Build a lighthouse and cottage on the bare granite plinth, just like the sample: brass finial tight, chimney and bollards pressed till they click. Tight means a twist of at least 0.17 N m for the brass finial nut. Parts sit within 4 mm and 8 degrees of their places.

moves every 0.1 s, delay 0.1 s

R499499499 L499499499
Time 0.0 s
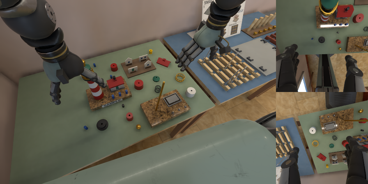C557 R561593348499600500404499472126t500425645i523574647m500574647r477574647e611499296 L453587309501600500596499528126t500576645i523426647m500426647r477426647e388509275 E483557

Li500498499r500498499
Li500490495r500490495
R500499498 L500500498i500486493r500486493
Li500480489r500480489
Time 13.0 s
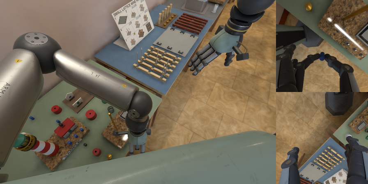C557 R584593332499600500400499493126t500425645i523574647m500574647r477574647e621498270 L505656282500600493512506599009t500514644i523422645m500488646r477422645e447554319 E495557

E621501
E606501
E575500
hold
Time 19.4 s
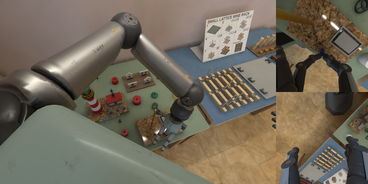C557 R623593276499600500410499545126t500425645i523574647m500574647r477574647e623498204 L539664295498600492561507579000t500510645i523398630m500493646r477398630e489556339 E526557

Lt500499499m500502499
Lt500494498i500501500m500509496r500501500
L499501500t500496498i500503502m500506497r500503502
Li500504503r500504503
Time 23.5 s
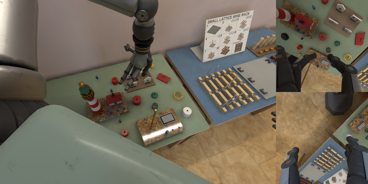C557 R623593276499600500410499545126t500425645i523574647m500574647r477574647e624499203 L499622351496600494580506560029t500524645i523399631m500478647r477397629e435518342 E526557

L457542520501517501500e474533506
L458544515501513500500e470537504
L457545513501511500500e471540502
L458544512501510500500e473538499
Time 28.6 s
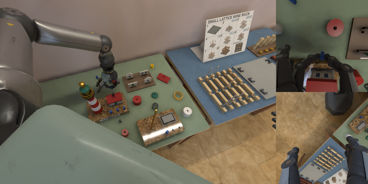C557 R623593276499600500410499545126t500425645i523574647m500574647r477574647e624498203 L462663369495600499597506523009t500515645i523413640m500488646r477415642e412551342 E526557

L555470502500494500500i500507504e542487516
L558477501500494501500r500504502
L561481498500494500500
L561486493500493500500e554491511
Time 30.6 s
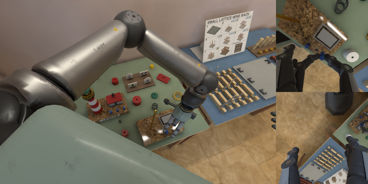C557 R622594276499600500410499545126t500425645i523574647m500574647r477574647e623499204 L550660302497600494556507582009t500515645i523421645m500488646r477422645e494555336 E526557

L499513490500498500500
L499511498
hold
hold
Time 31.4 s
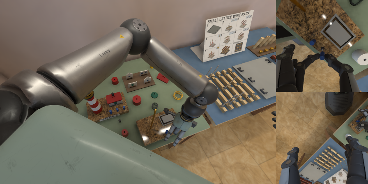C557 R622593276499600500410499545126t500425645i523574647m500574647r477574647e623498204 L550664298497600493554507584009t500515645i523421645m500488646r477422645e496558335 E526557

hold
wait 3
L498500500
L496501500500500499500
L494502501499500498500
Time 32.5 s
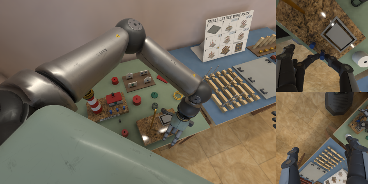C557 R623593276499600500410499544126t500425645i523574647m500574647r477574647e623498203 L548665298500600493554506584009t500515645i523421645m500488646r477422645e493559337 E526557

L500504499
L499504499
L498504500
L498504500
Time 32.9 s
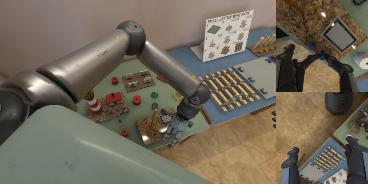C557 R622593276499600500410499545126t500425645i523574647m500574647r477574647e623498203 L548668298500600493554507584009t500515645i523421645m500488646r477422645e493561337 E526557

hold
hold
hold
hold
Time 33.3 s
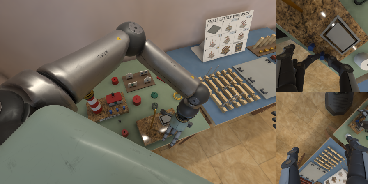C557 R622593276499600500410499544126t500425645i523574647m500574647r477574647e623498203 L548668298500600493554506584009t500515645i523421645m500488646r477422645e493561336 E526557

hold
L498499500
hold
hold
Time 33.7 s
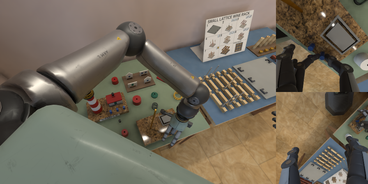C557 R622593276499600500410499545126t500425645i523574647m500574647r477574647e623498203 L548668298500600493554506584009t500515645i523421645m500488646r477422645e493561337 E526557

Li500501500m500512496r500501500
Lt500496499m500506498
L498500499500499500500t500501500i500499500m500500499r500499500
Li500499500m500499500r500499500
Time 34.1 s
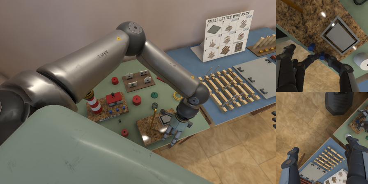C557 R622593276499600500410499545126t500425645i523574647m500574647r477574647e623498203 L548668298500600493553506584010t500515645i523421645m500488647r477422645e493561337 E526557

L498499500500500500500t500501500
L498496500t500501500m500499500
L499492500t500501500m500498500
L500489500t500503500m500497500
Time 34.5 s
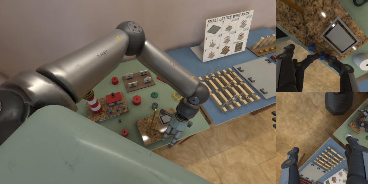C557 R622593276499600500410499545126t500425645i523574647m500574647r477574647e623498203 L548667299500600493553507584013t500517645i523420645m500486647r477421645e492560337 E526557

L500487501
L499491501t500501500i500491495r500490495
L499496500499500501500i500487492m500499500r500486492
Li500486492r500486492
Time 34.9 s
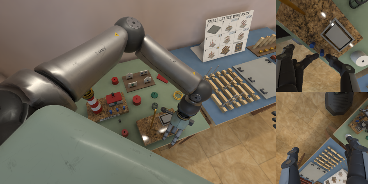C557 R623593276499600500410499545126t500425645i523574647m500574647r477574647e623498203 L548663299499600492553507584018t500519645i523414642m500484647r477414642e492558337 E526557

Li500488491r500489493
Lt500498500i500488490m500502500r500488490
Lt500494500m500506500
hold
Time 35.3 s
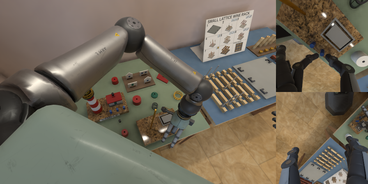C557 R622593276499600500410499545126t500425645i523574647m500574647r477574647e623498203 L548663299499600492553508584015t500517645i523400631m500485647r477403634e492558337 E526557

Lt500494500i500497498m500506500
Lt500494500m500506500
Lt500494500m500506500
Lt500494500m500506500
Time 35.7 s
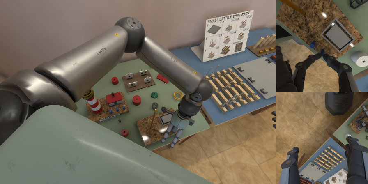C557 R622593276499600500410499545126t500425645i523574647m500574647r477574647e623498203 L548663299499600492553508584003t500511645i523397629m500491647r477402634e492558337 E526557

Lt500498499m500503499
Lt500494498i500502502m500510496r500496497
L498501500t500493497i500506505r500501501
L498502500t500495498i500506505m500507497r500502502
L499503500i500505504
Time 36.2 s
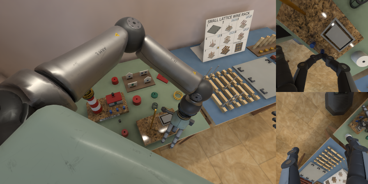C557 R622593276499600500410499545126t500425645i523574647m500574647r477574647e623498203 L548664299499600492553508584000t500508645i523400632m500495647r477401633e492558337 E526557

L499506500i500505504
L499509500t500497498i500505503m500505498
L499512500t500494498m500509497
L499512501t500489495i500503502m500515494r500501501
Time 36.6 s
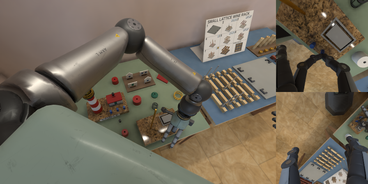C557 R623593276499600500410499545126t500425645i523574647m500574647r477574647e624498204 L549665299499600491554508584000t500508645i523407636m500495645r477404635e493559337 E526557

L499511501t500486494i500507504m500519492r500503502
L499507501r500505504
L499502501t500487494i500507504r500505504
L499498500i500506504r500506504
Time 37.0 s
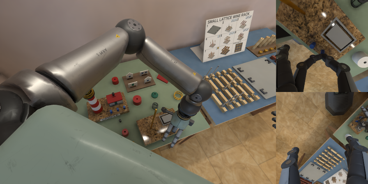C557 R623593276499600500410499544126t500425645i523574647m500574647r477574647e624498204 L549664299499600491554508584000t500507644i523413640m500495645r477407637e493559338 E526557

L498496500i500506503m500520491r500503502
L498496500i500506503
L498497499i500505502r500498499
hold
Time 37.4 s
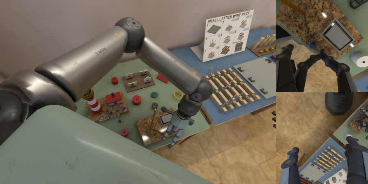C557 R622592276499600500410499545126t500425645i523574647m500574647r477574647e623498203 L548663299499600492553508584000t500507644i523420644m500495646r477413642e492558337 E526557

Li500502501
L499498500
L499494500t500495497i500494498m500511494r500496497
L498488503t500508500i500486492m500495499r500491493
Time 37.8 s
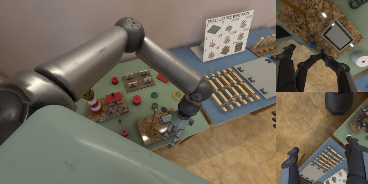C557 R623593276499600500410499545126t500425645i523574647m500574647r477574647e623498203 L548663299499600492553508584000t500507644i523422645m500495646r477411640e492558337 E526557

L493484515500496500500t500516500i500482489m500483500r500492494
L488484529500491500500t500516500i500486491m500482501r500492494
L483485544500487500500i500488491r500492493e470486515
L480486554500485500500i500492493r500494495
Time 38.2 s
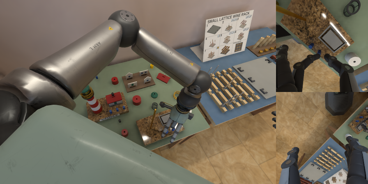C557 R622593276499600500410499545126t500425645i523574647m500574647r477574647e623498204 L545657308499600492546508589021t500520645i523404634m500481646r477402633e483553343 E526557

L479488558501484500500t500503500m500498500
L478490558501484500500t500501500r500497497
L476491557500485500500r500499499
L473492555500486500500t500499500i500499500r500499499
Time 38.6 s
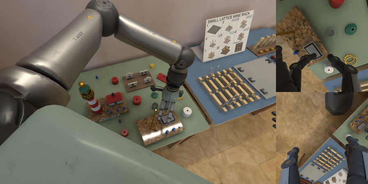C557 R623593276499600500410499544126t500425645i523574647m500574647r477574647e623498203 L538652330501600492526507596029t500524645i523398629m500478647r477398630e471550346 E526557

L469494555500488500500r500498498
L465495552500490501500e474493504
L459498549501493501500e473493503
L455500545501496500500
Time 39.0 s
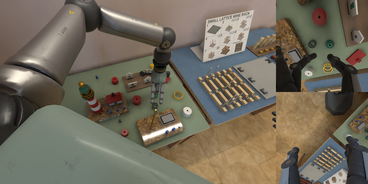C557 R623593276499600500410499545126t500425645i523574647m500574647r477574647e623498203 L524650357502600492507508599028t500524645i523397629m500478647r477399631e455546349 E526557

L451502539
L448504535
L444506532500501501500
L444507528
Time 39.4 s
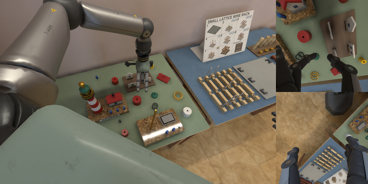C557 R623593276499600500410499545126t500425645i523574647m500574647r477574647e624498203 L502652375502600493505507600028t500523645i523397629m500478647r477399631e440547349 E526557

L443509525501499500500e472500495
Re500500503 L441510523501497500500
L440511518500496501500
L439513515500494501500
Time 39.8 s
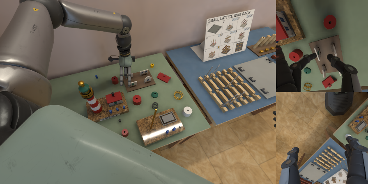C557 R623592276499600500410499544126t500425645i523574647m500574647r477574647e624498203 L478655386502600493503507600028t500523645i523397629m500478647r477399631e427546347 E526557

L440516511500492500500
L440514511501491500500e470516489
L439515511501491500500e473519490
L439515511500491501500e482515492
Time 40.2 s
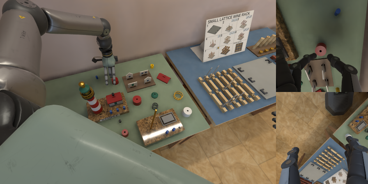C557 R623593276499600500410499545126t500425645i523574647m500574647r477574647e624498203 L452662392502600493491507599028t500523645i523397629m500478647r477399631e414553342 E526557

Re500499503 L445513510500492501500e489510494
L454510508501494500500e492508497
L468507506501495500500
L480505502
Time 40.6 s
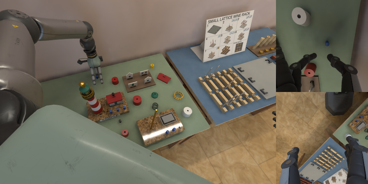C557 R623593276499600500410499545126t500425645i523574647m500574647r477574647e624499203 L430669397503600494481507598028t500523645i523397629m500478647r477399631e410556340 E526557

L491501501
L496500500500499500500
hold
L500498499
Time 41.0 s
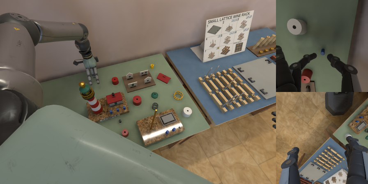C557 R623593276499600500410499545126t500425645i523574647m500574647r477574647e624498203 L426670398503600493478507597028t500523645i523397629m500478647r477399631e410557340 E526557

hold
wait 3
L501499499
hold
L501499498
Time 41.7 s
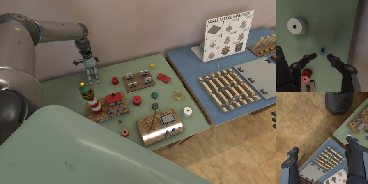C557 R623593276499600500410499545126t500425645i523574647m500574647r477574647e624498203 L426669398503600493478507597028t500523645i523397629m500478647r477399631e410557340 E526557

hold
L500498499
hold
L501503499m500501500r500498498
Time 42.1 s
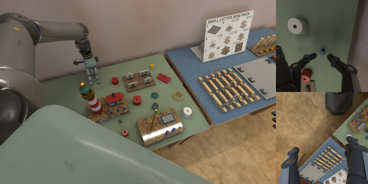C557 R623593276499600500410499545126t500425645i523574647m500574647r477574647e624498203 L426669398503600494478507597028t500523645i523397629m500478647r477399631e410557340 E526557

L502512499t500495499i500501501m500509498r500499499
L502516499t500499500i500501500m500501500r500498498
L501516498t500496499m500505498r500498498
L500511499t500490497i500503502m500514495r500501500
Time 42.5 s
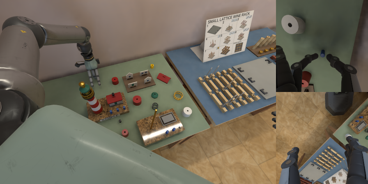C557 R623593276499600500410499545126t500425645i523574647m500574647r477574647e624498203 L427676398503600493478507597022t500521644i523400631m500481646r477400631e412561341 E526557

Lt500500501i500496496m500499501r500497497
Li500496496
Li500496497m500491503r500495496
Li500496496m500496501r500497498
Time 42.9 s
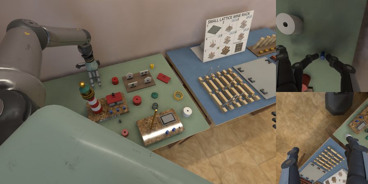C557 R623593276499600500410499545126t500425645i523574647m500574647r477574647e624498203 L427677398503600493478507597021t500520645i523402633m500482646r477400632e413561341 E526557

Lt500497500m500504500r500497497
Lt500495500
Lt500494500
Lt500495500m500505500
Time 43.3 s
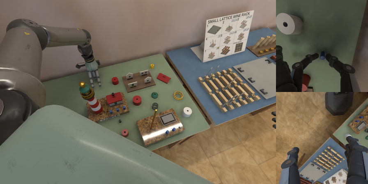C557 R623593276499600500410499545126t500425645i523574647m500574647r477574647e624498203 L427677398503600493478507597015t500517645i523398629m500485647r477401632e413561341 E526557

Lt500495500m500505500
L500499499t500495500m500505500
Lt500497499i500500501m500504498r500497497
Lt500494497i500503503m500509496r500499499
Lt500492496i500506505m500513494r500503502
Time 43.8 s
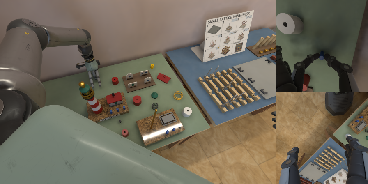C557 R623593276499600500410499545126t500425645i523574647m500574647r477574647e624498203 L427677398503600493478507597011t500514646i523397629m500486647r477401632e413561341 E526557

Li500506505r500505504
L500495499t500491496i500506505m500514494r500506504
L500489499i500506505r500504503
L504482497i500507505
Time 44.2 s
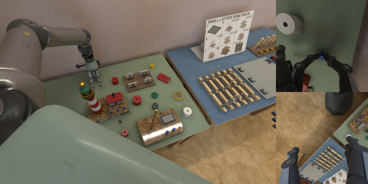C557 R623593276499600500410499545126t500425645i523574647m500574647r477574647e624498203 L427676398503600493478507597009t500514645i523404635m500487646r477410639e412560341 E526557

L511475494i500507505
L524471491t500492497i500507504r500500499
L540470486i500507504
L550472483
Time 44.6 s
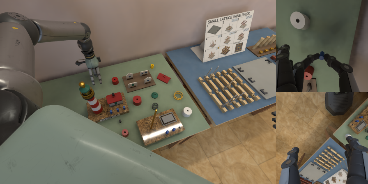C557 R623593276499600500410499545126t500425645i523574647m500574647r477574647e624498203 L435665395503600494478507597009t500513645i523412640m500487646r477412640e409554340 E526557

L555476482i500506503r500498499
L557479481e517489509
L557482479i500505502
L557483478i500504502
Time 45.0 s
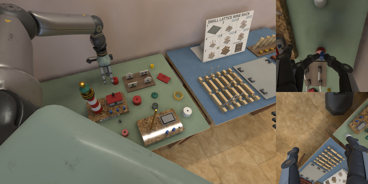C557 R623593276499600500410499545126t500425645i523574647m500574647r477574647e624498203 L458656387503600494478507597009t500514645i523418643m500487646r477413641e414549342 E526557

L556486475500502500500
L555488474500504500500
L555491471499506500500e533496511
L555493469499508500500e535496511
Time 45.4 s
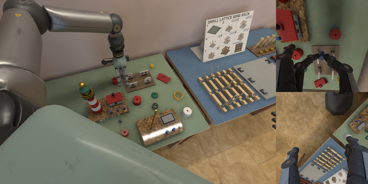C557 R623593276499600500410499545126t500425645i523574647m500574647r477574647e624499203 L482650376502600494482507598009t500514645i523422645m500487646r477412640e425548346 E526557

L553496467500509500500e536499509
L551499465500510500500e540500507
L550501462500512500500
L549502460500513499500
